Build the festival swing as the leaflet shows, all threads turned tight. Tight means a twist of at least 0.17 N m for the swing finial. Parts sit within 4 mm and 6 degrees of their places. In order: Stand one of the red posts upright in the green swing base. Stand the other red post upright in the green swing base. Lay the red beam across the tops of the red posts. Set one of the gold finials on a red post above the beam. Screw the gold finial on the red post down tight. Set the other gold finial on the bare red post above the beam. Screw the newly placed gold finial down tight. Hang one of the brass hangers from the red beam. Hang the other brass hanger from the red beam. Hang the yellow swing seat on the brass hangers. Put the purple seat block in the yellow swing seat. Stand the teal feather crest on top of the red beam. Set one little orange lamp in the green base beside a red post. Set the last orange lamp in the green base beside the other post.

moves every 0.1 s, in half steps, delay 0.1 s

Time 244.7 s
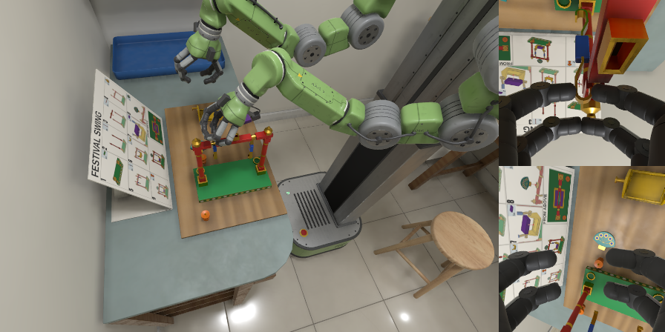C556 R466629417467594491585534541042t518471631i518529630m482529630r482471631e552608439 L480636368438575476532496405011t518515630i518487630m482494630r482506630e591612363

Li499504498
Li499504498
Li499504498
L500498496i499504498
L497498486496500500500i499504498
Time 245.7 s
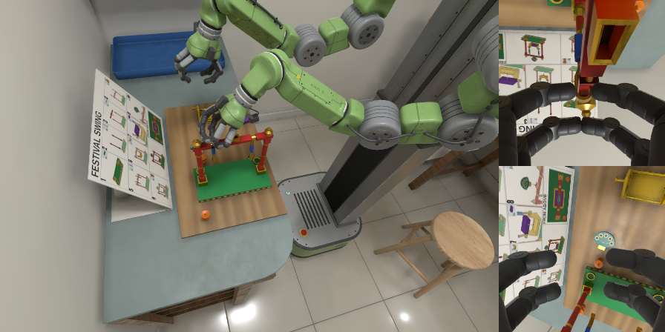C556 R466629417467594491585534541042t518471631i518529630m482529630r482471631e552608439 L479636364438574474532494406012t519515631i518487631m482494630r482506630e590611363

hold
hold
L502502500
L504502498
L504502498
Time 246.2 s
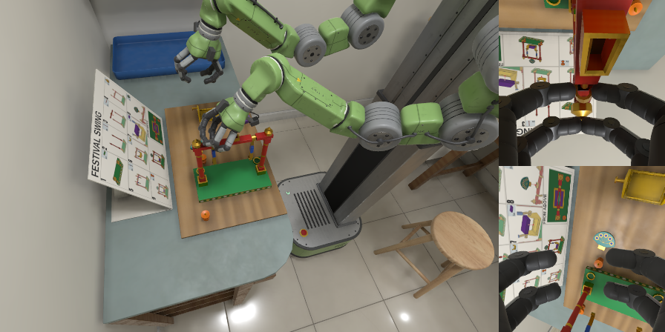C556 R466629417467594491585534541042t518471631i518529630m482529630r482471631e552608439 L480638363438574474532494406012t519515630i518487631m482494630r482506630e591612362

L504504498
hold
Lt499497499i499505497
Lm500503498r500497498
Lt500496499i499506497m500504498r500496498
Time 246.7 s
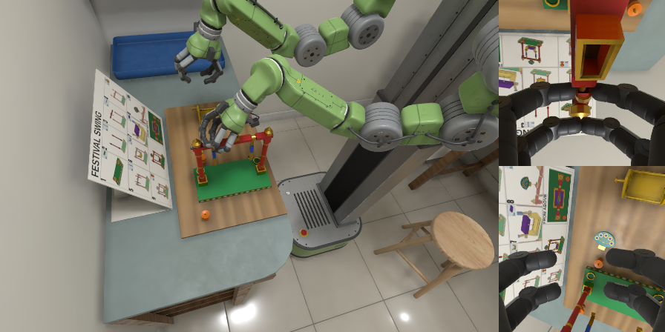C556 R466629417467594491585534541042t518471631i518529630m482529630r482471631e552608439 L480639363438574474532494406012t518515631i518487631m482494630r482506630e591612362

Lt500496498
hold
Lt500497499i500504498m500503499r500497499
Lt500499500i500501500m500501500r500499500
Lt500501500i500499500m500499500r500501500
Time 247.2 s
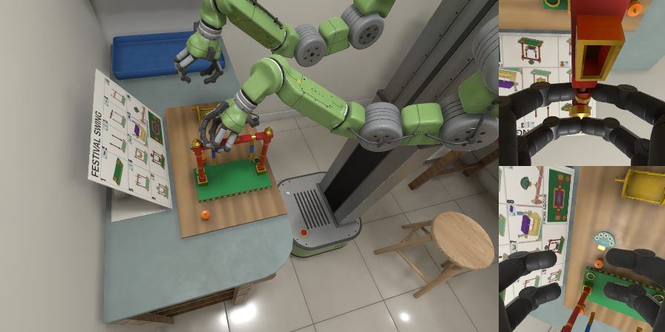C556 R466629417467594491585534541042t518471631i518529630m482529630r482471631e552608439 L480639363438574474532494406012t518515631i518487631m482494630r482506630e591612362

Lt500502500i500499500m500499500r500501500
Lt500502499i500498499m500498499r500502499
Lt500503499i500498499m500497499r500503499
Lt500506501i500494500m500491500r500509500
Lt500510501i500489500m500485501r500516501
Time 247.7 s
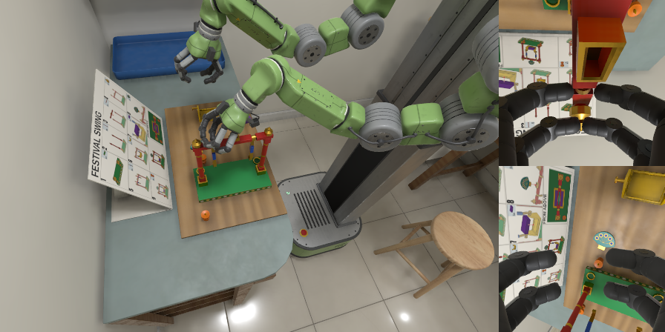C556 R466629417467594491585534541042t518471631i518529630m482529630r482471631e552608439 L480639363438574474532494406018t518519631i518484630m482491629r482509629e591613362

Lt500512501i500486500m500482501r500518501
Lt500507500i500491500
Lt500502500
hold
Lt500499499
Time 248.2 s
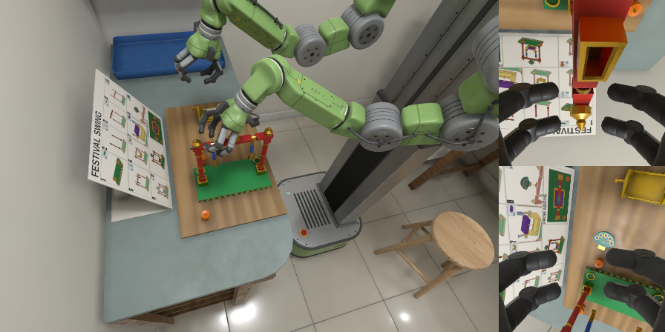C556 R466629417467594491585534541042t518471631i518529630m482529630r482471631e552608439 L480639363438574474532494406042t518530632i518471631m482471631r482528631e591613362

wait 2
Ri500501501m500501501
Rt500489506i500511507m500511507r500489507
Rt500466509i500536511m500536511r500464511
Rt500443502i500559503m500559503r500440503
Rt501446492i500555493m500555493r500445493
Rt501466489i500538486m500539486r500462486
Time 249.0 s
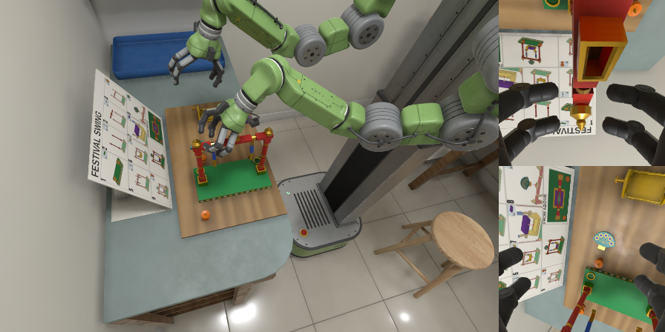C556 R466629417467594491585534541126t518424639i518576641m482575641r482424641e552608439 L480639363438574474532494406042t518529631i518471631m482471631r482529631e591613362

Rt500484491r500482490
hold
hold
R506516506508504497500t500504503i500496502m500496502r500504502 L510478501
R509538513518508495500t500510508i500494503m500490506r500511506 L518458501500500498500
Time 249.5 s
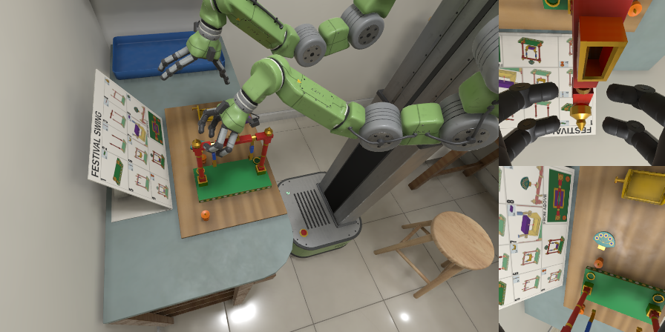C556 R466629417467594492585533541126t518400628i518600630m482602629r482398629e552608439 L480639363438574474532494406042t518529631i518471631m482471631r482529631e591613362

R513558521528512494500t500510508i500494503m500488507r500512507 L523450485503502492500
R516572527536514494500t500504504i500495503m500494503r500506503 L526456462509502485500
R516580531540516493500i500499501m500501500r500501500 L524482434515502479500
R516584531542518495500t500504502i500491505m500494503r500507504 L519512417516502473500
R516586531544518497500t500502502i500498502m500497502r500501502 L515546421516502475500
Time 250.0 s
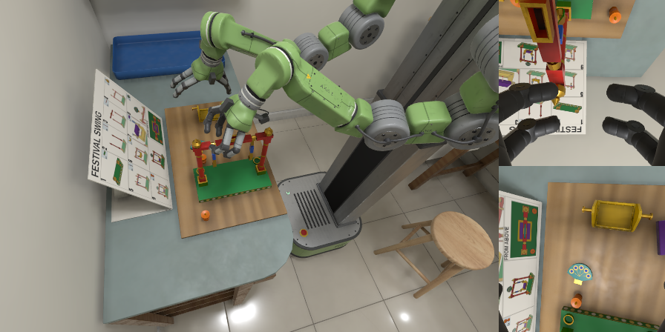C556 R470648425474594524592516537126t518408635i518592635m482593635r482409635e555613436 L486630353448583481530497405042t518529631i518471631m482471631r482529631e591608359

R516586531542516497500t500504502i500495503m500496502r500504503 L514570433515500479500
R516584531540516497500t500508504i500488505m500490505r500511505 L512584443511500481500
R516578529538514500500t500499499i500501499m500501499r500499499 L511578451509502483500
R513560523530510500500m500503499 L510562463507502488500
R511540517520506501500 L508542475505500492500
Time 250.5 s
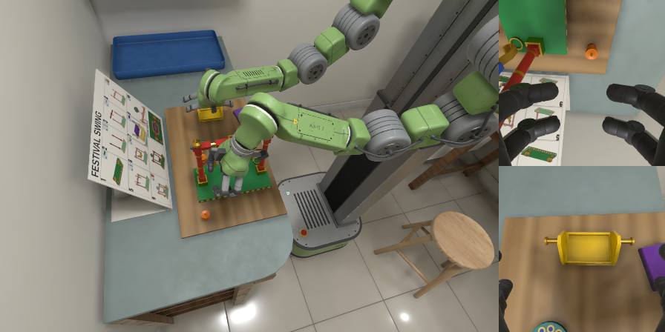C556 R473671434482578560597501526126t518414638i518584639m482585638r482415639e554618431 L489650337464593493529504404042t518529631i518471631m482471631r482529631e587608351

R507520510510504501500 L507522488
hold
R502498502500500500500i500501500
R502498500
hold
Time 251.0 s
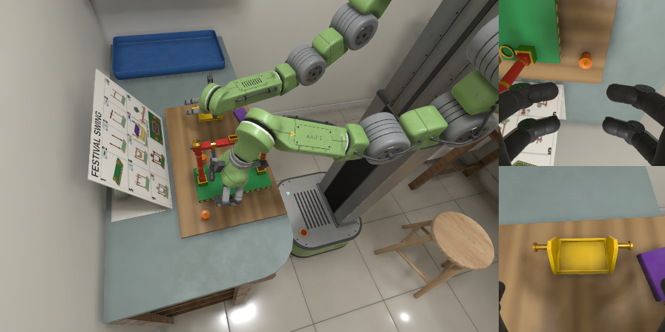C556 R474674436484573566597500524126t518410636i518589637m482589637r482411637e553618429 L490654335466594494529505404042t518529631i518471631m482471631r482529631e587609350

hold
hold
R502498500
R502498498 L502498502
hold
hold
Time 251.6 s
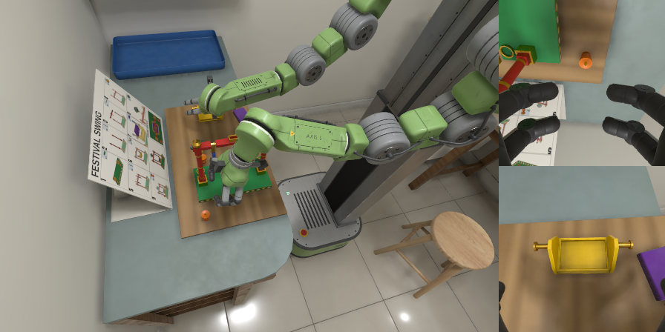C556 R474674436484573566597500524126t518410636i518590637m482589637r482411637e553618429 L490654335466594494529505404042t518529631i518471631m482471631r482529631e587609350

hold
R501514510
R499530518
R498542526
R498548528500500500500
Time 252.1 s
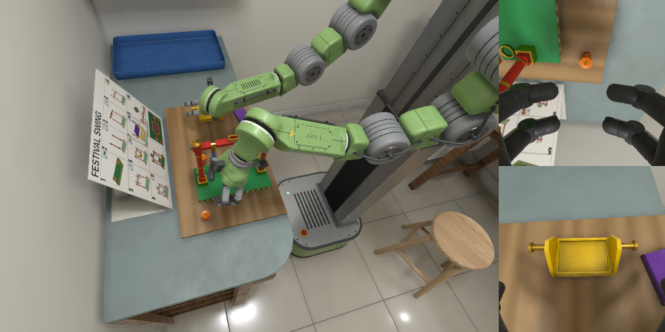C556 R474679438484573566597500524126t518410636i518590637m482589637r482411637e553618429 L490654335466594494529505404042t518529631i518471631m482471631r482529631e587609350

R498544526
R497536520
R499526516
R501516512
R502508506
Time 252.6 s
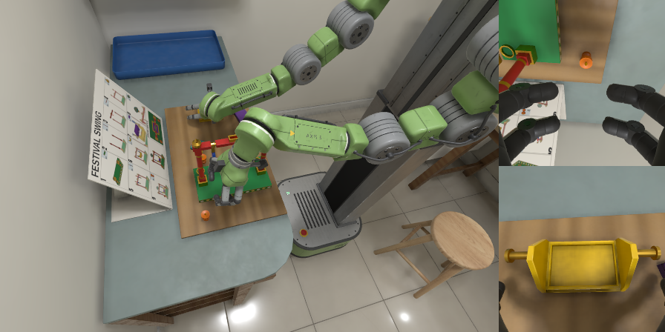C556 R472689444484573566597499523126t518410636i518590637m482589637r482411637e550619431 L490654335466594494529505404042t518529631i518471631m482471631r482529631e587609350

hold
hold
Rt500502502i500496503m500496503r500502502
Rt500507505i500491506m500491506r500508505
Rt500511508i500487508m500487508r500512508
Rt500511508i500489507m500492505r500512508
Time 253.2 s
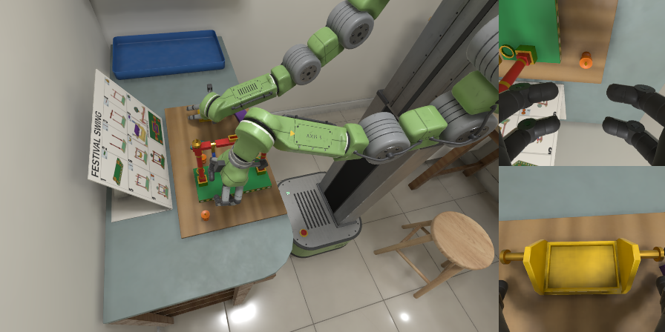C556 R472690444484573566597500524126t518415640i518584641m482584641r482415640e550619431 L490654335466594494529505404042t518529631i518471631m482471631r482529631e587609350

Rt500508505i500495503m500495503r500504503
Rt500497498i500500499m500496502r500505503
Rt500502500i500491503m500495502r500504501
Rt500507502i500485506m500490504r500510504
Rt500509503i500487505m500491503r500509503
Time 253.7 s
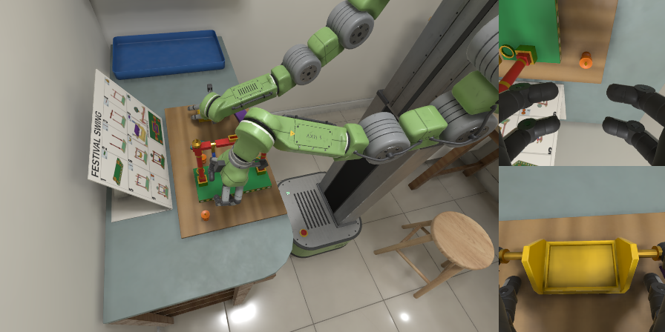C556 R472690444484573566597500524126t518418642i518579643m482574646r482426646e550620431 L490654335466594494529505404042t518529631i518471631m482471631r482529631e587609350

Rt500511505i500486506m500491503r500509503
Rm500494502
Rt500509504
Ri500487505m500499500r500501500
R502498502t500506503i500491504m500504499r500496499
R502490502t500505502i500492503m500506498r500494498
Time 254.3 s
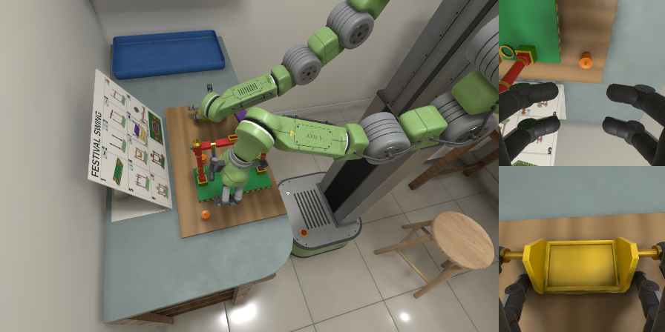C556 R472690444484573566597500524126t518419643i518579644m482564650r482436649e550619431 L490654335466594494529505404042t518529631i518471631m482471631r482529631e587609350

R502482502t500505502i500494503m500507498r500493498
R502478500t500505502i500494503m500506498r500494498
R502478500t500504502i500495503
Rm500503499r500497499
Ri500494502
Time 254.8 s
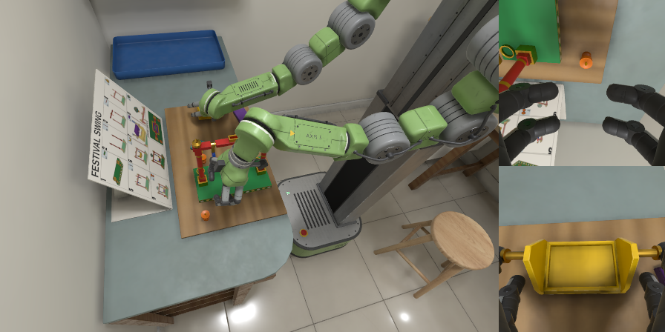C556 R472686444484573566597500524126t518419643i518581643m482572647r482427647e551620432 L490654335466594494529505404042t518529631i518471631m482471631r482529631e587609350

R502498502
Ri500495502m500501499r500499499
Ri500495503
Rt500506502i500492504m500497501r500503501
R502484500t500505502i500491504
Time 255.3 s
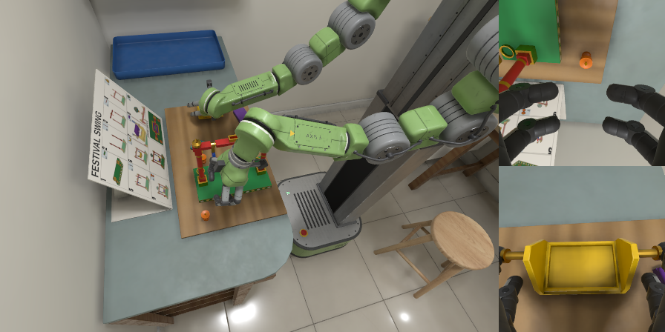C556 R472686445484573566597500524126t518419643i518581643m482574646r482426646e552620432 L490654335466594494529505404042t518529631i518471631m482471631r482529631e587609350

R502462500t500504502i500492503m500499501r500501501
R504442496496506504500i500493503
R507430488489516511500t500505502
R510440475479530517500t500506503i500492504m500498501r500502501
R514468465469542524500
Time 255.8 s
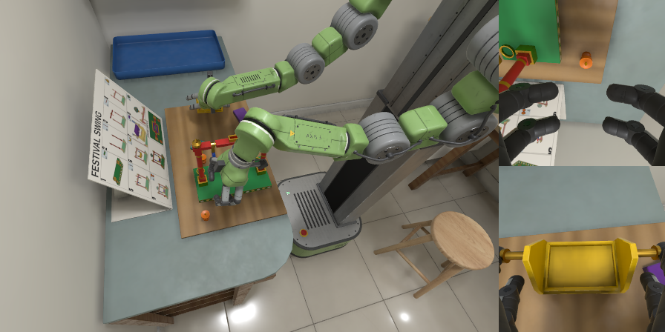C556 R473675443485575564598504519126t518419643i518580644m482572647r482427647e554619433 L490654335466594494529505404042t518529631i518471631m482471631r482529631e587609350

R516488461464550526500i500492503m500499500r500501500
R516494461463556524500t500505502i500493503m500501499r500499499
R515494459463558522500t500504502m500502499r500498499
R517496459465558518500t500504501i500494502
R518496461465558514500m500502499r500498499
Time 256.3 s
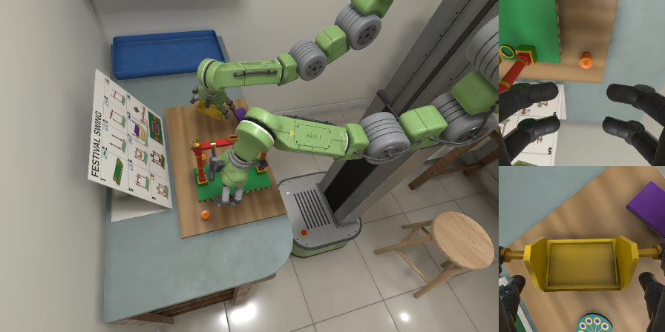C556 R477671432491590542591525468126t518419643i518581643m482571647r482428647e555616434 L490654335466594494529505404042t518529631i518471631m482471631r482529631e587609350

R518496461467560512500t500503501m500502499r500498499
R516494461469562510500t500504502i500494503m500501500r500499500
R516496461468562506500t500505503i500492504m500498501r500502501e499494508
R515496459468562502500t500506503i500491504m500496501r500504501e499498508
R517496459468564498500i500490504m500496501r500504501
